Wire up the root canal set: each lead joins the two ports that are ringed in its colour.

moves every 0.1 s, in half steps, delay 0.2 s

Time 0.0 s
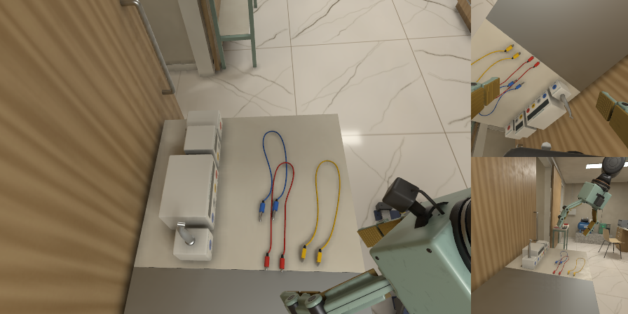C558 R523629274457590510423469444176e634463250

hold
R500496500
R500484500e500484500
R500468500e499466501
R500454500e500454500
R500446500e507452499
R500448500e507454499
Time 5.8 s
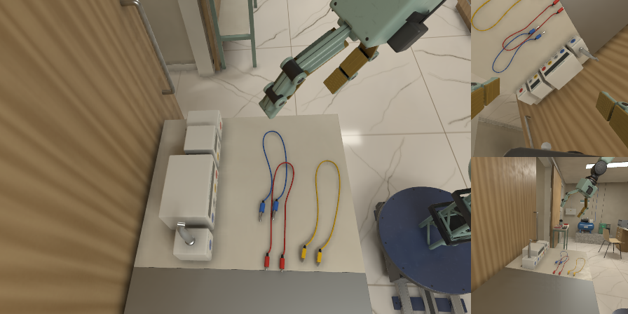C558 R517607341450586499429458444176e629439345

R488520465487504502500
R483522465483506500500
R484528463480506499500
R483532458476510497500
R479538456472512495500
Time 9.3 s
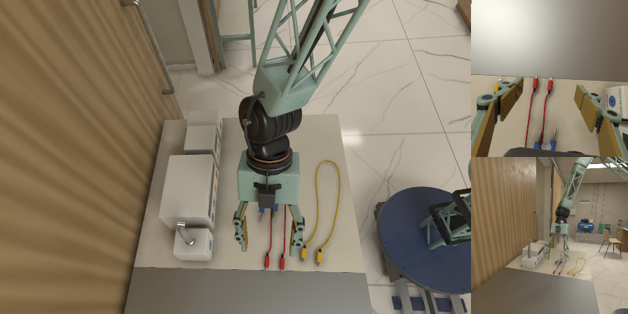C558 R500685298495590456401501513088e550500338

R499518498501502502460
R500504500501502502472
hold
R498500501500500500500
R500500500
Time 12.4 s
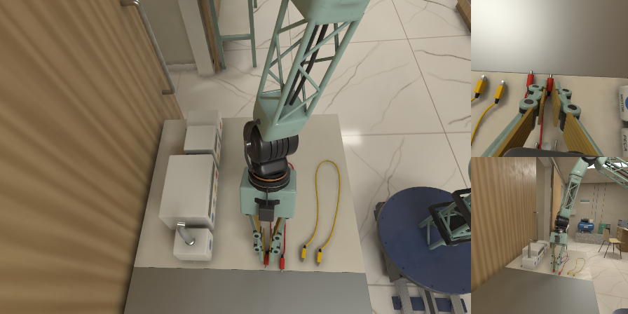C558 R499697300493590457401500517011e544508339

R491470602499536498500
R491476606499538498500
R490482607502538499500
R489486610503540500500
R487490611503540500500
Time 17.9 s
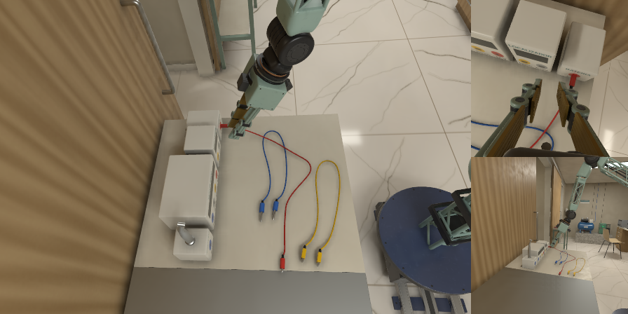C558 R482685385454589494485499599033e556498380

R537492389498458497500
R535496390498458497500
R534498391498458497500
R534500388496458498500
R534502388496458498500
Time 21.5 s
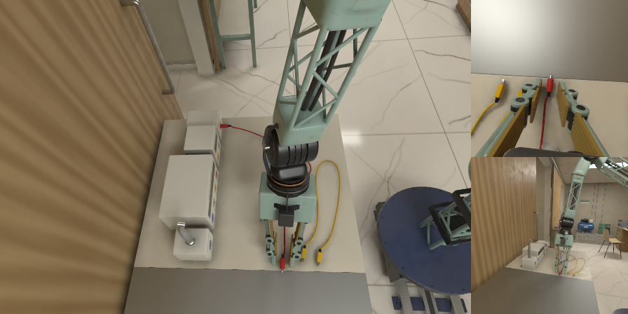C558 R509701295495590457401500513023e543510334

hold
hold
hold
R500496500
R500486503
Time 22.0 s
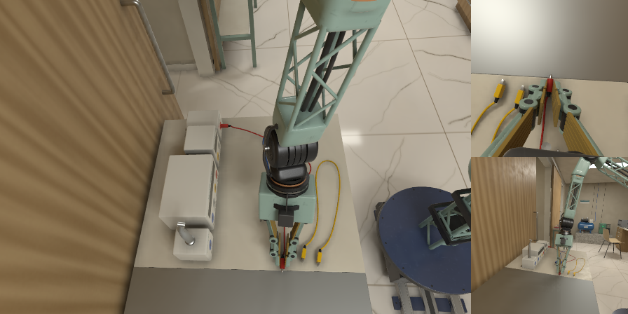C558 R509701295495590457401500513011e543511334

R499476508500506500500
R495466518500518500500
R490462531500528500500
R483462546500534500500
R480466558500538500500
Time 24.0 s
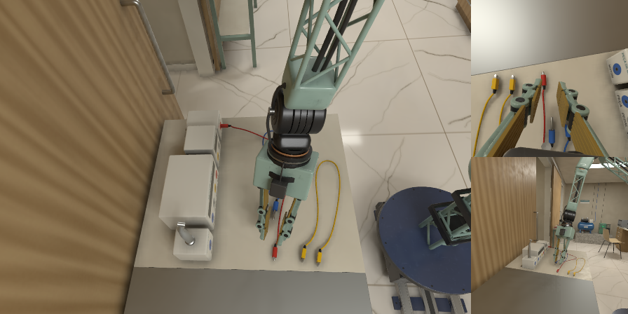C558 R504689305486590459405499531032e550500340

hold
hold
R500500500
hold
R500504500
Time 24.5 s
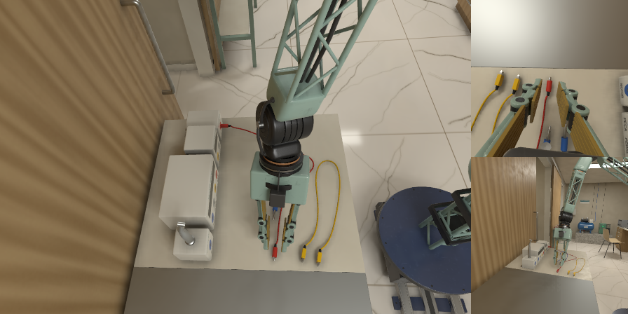C558 R505691303493590458401500517032e548502340

R499516498500498500500
R499532498
R498542497
R499540498
R500530500
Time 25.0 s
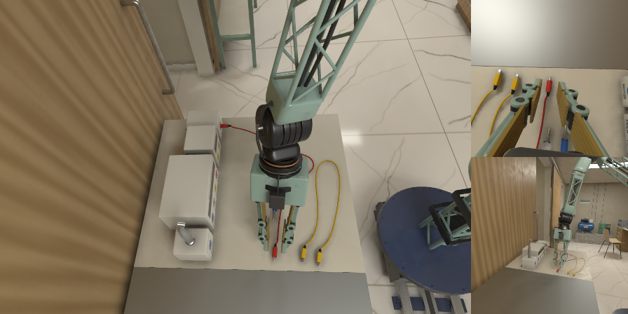C558 R505696302494590458401501516032e545507340

R500520500
R500506500
hold
R500506500500500500500
hold
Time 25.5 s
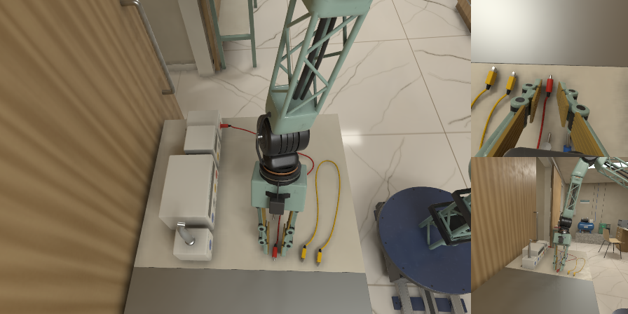C558 R504701302493590457401500516032e543511340

hold
R500506500500500500490
R500506500500500500490
R500506500500500500490
R499504498500500500490
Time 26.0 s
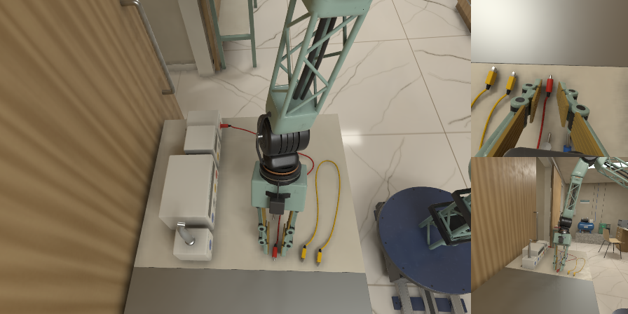C558 R505701302493590457401500516031e543511340

R499504498500500500490
R499504498500498500485
hold
hold
R500502500
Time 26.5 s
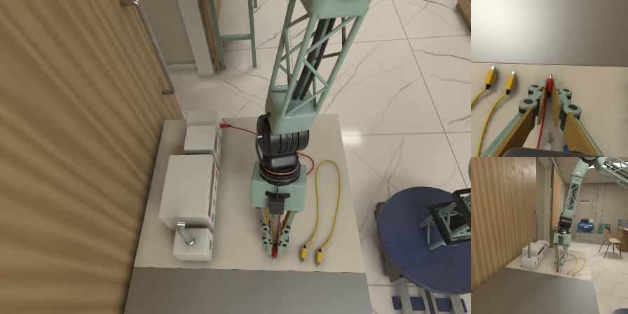C558 R504701302493590457401500515012e542511340

R500494500
R500484503500502500500
R497472510500512500500
R495464518500522500500
R491462533500532500500
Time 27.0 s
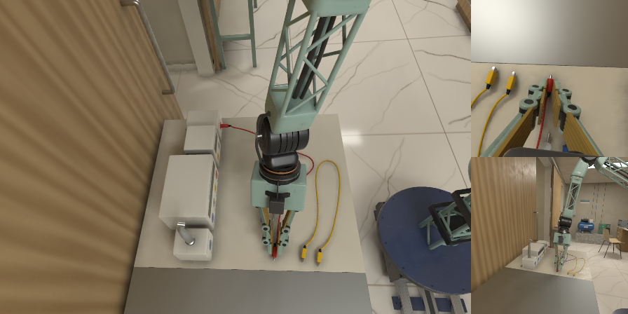C558 R504699303493590457401500517011e544508340

R487462544500536500500
R482468554500538500500
R480474558500538500500
R478480562500538500500
R478486562502538499500
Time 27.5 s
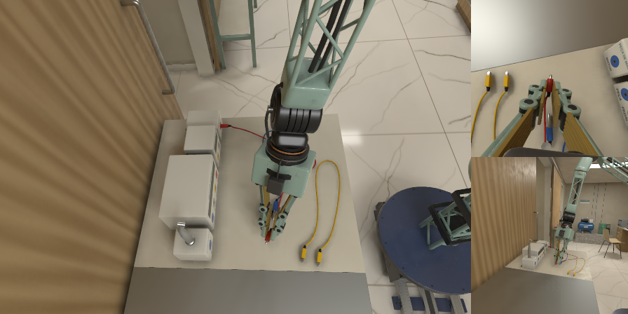C558 R501690313480590461411500546011e550499347

R478490562503538500500
R476492563503538500500
R473494563501538502500
R470498562501540502500
R470504562503540500500
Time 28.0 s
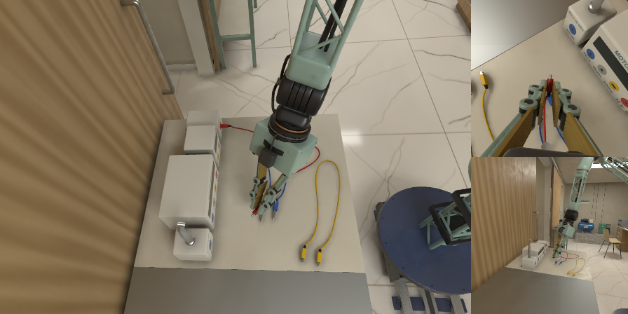C558 R495686330468590470432501573011e552496354

R470504562503538500500
R466508560503538500500
R464512557501540502500
R462516551504540502500
R463518545504540502500
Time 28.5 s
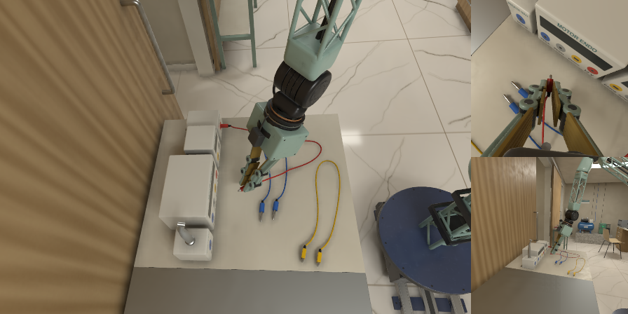C558 R487688346460590482461502592011e551498359

R465520534503540500500
R467520523503538500500
R474518511504532502500
R483514504504526502500
R490508500
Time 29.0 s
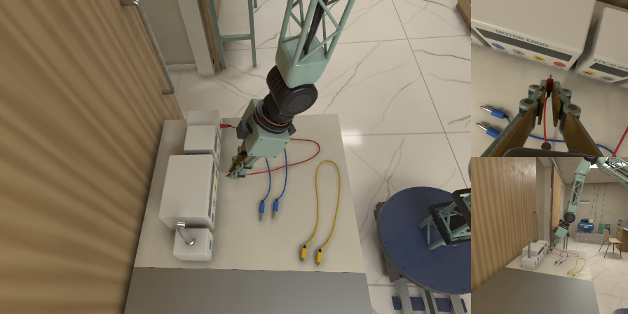C558 R479693356457590496495502600011e547504355

R496502498501506502500
hold
R500500500500500500500
hold
hold
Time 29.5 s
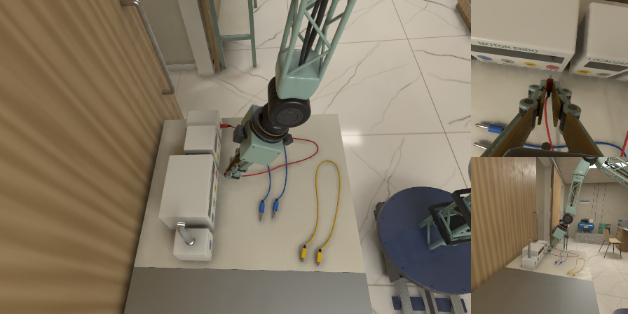C558 R477694356455589502505500600011e546505353

R490498500500502500500
R483496500
R481498501500502500500
R482498503
R481500501
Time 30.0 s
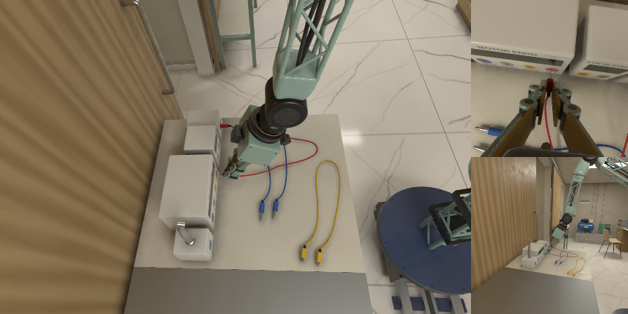C558 R475694356456590502505500600011e546505352

R478500500
R476500500
R471500501
hold
hold
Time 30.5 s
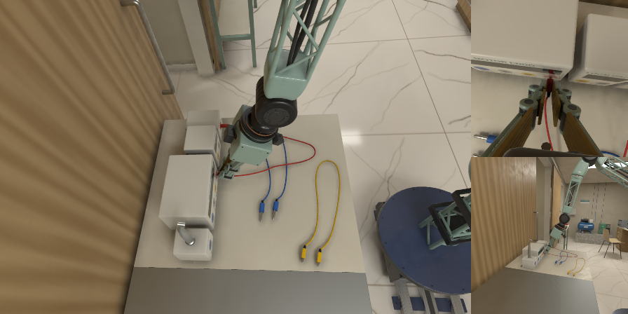C558 R471694356457590502506500600011e545506352

R488498501
R493498500
R498498501
R503498500
hold
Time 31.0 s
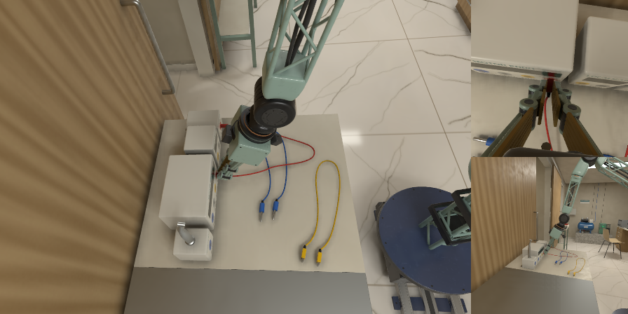C558 R470694356456590502506500600011e545506353

hold
R503498500500500497521
hold
hold
hold
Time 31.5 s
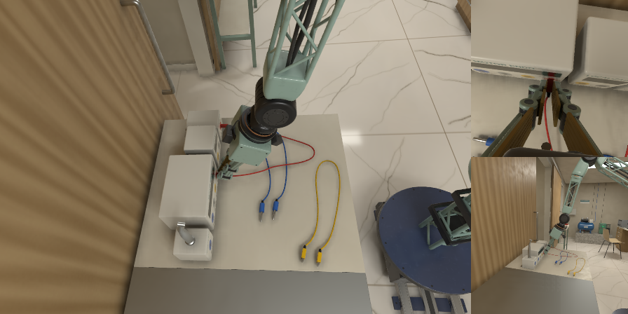C558 R471694356456590502506500600011e546506352

hold
hold
hold
R502494499
R506488498
R509480496500490500500
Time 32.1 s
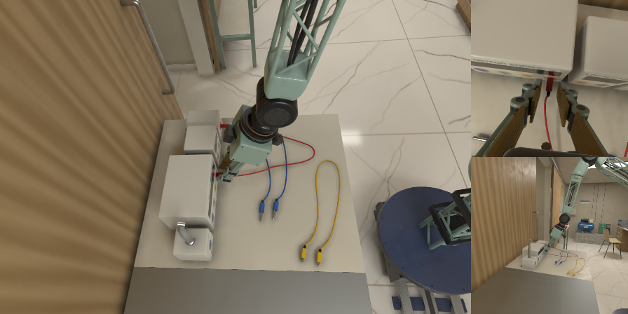C558 R471694356456590502506500600032e546506352

R514478495500478500500
R520476493500470500500
R522476490499466498500
R523476484499464498500
R526480482499462498500
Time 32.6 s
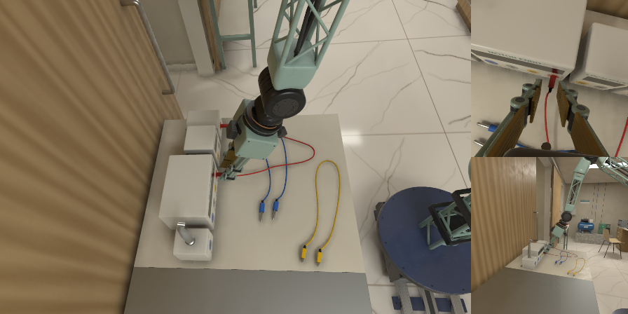C558 R475688355455589496490499599032e550500356

R530484479499462498500
R530488479499460498500
R532490475499460498500
R532494473497460500500
R532498473497460500500
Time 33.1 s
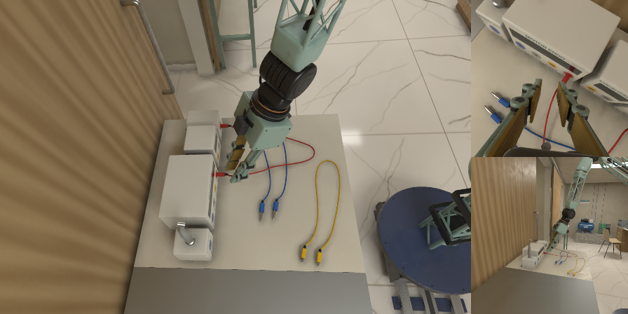C558 R481683350460590482456498590032e554495361

R532502473499460498500
R532504473498460497500
R531506471498460497500
R530512474499458498500
R529514472499458498500
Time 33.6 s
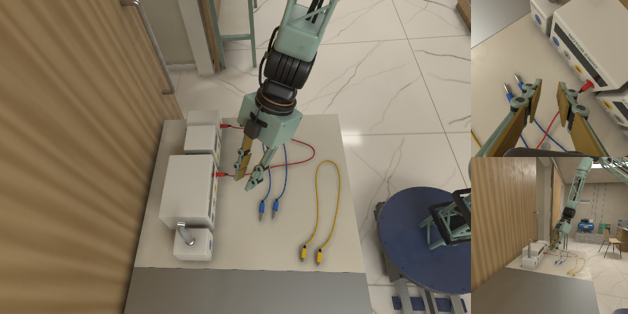C558 R489683343469590469428499569032e554495364

R526518474499460498500
R521520478499462498500
R517522483499460498500
R512522489499460498500
R508520494499464498500
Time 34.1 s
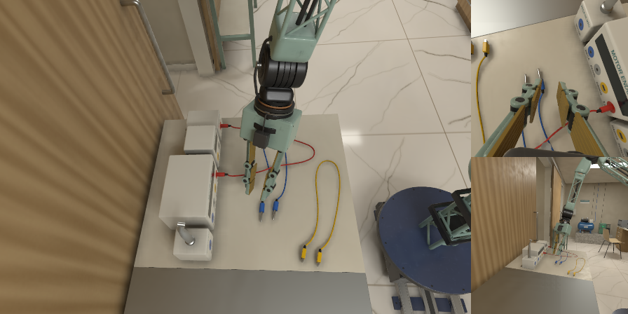C558 R496687336483590460408499539032e550500364

R503514498499472498500
R502510499500482500500
R502506499500492500500
hold
hold
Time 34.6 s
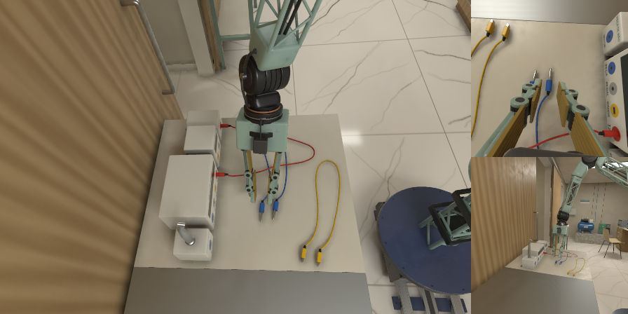C558 R498691335494590457401500514032e547506365

R498502501
R497514500
R497530500
R499542498
R499540498
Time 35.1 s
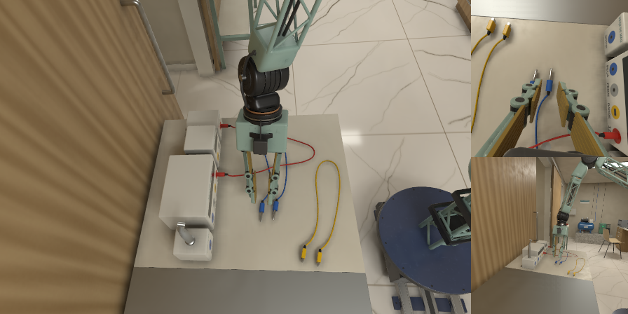C558 R498693335494590457401500514032e546508365

R500530500
R500518500
R500508500
hold
hold
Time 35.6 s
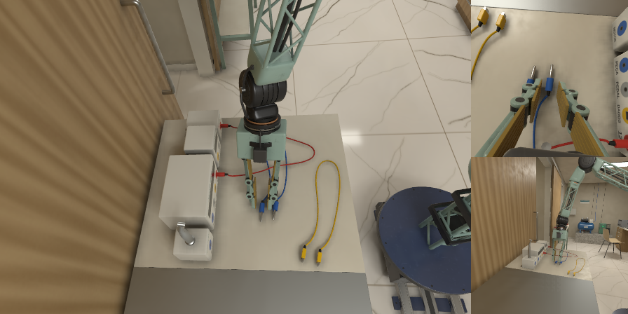C558 R497701335494590457401500514032e542514366

R500502500500498500490
R500502500500498500490
R500502500500500500490
R500502500500500500477
hold
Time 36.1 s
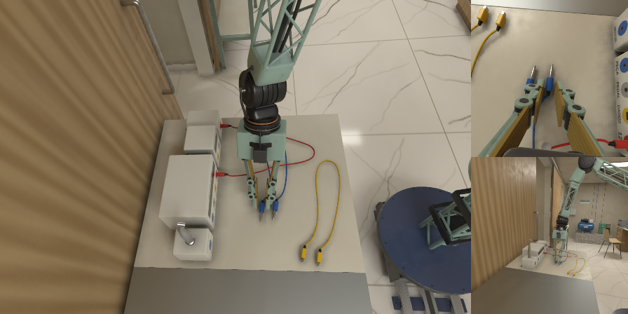C558 R497701335494590457401500513022e542514366

hold
hold
hold
hold
hold
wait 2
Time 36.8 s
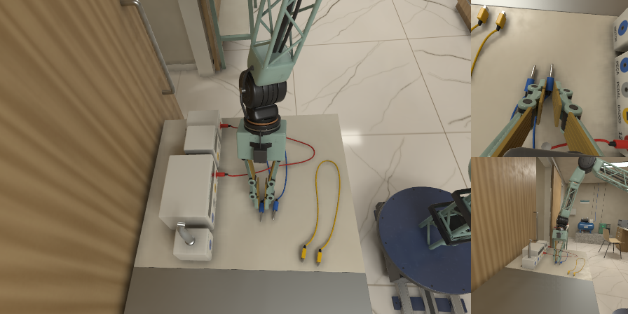C558 R497701335495590457401500513014e542514366

R500498500
R500494500
R499490498500506500500
R499486498500518500500
R498482497500528500500
R495476493501536502500
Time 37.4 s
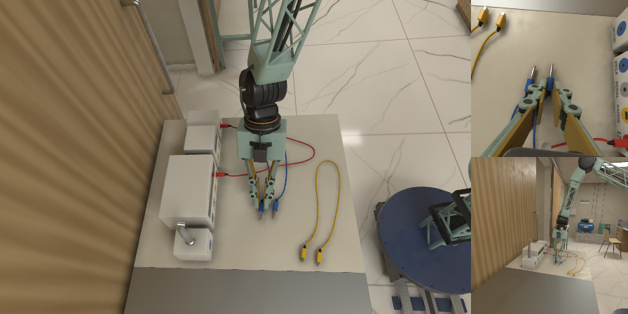C558 R497700335493590457401500516013e543512365

R493474490500538500500
R492476486500538500500
R490480485500538500500
R487482482500538500500
R485484481500538500500
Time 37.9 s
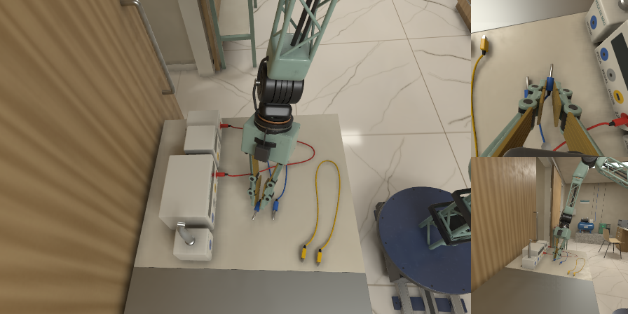C558 R496694332479590462412500547013e548504360

R483488480500540503500
R483490480500540503500
R481492479501540502500
R478496479500540500500
R477500482500538500500
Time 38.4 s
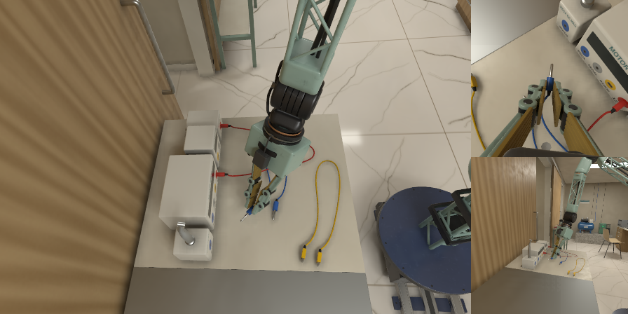C558 R492690327466590471434500575013e550500350

R476502483501538502500
R476506483501540502500
R477510484501540502500
R479510490501540502500
R479510495501540502500
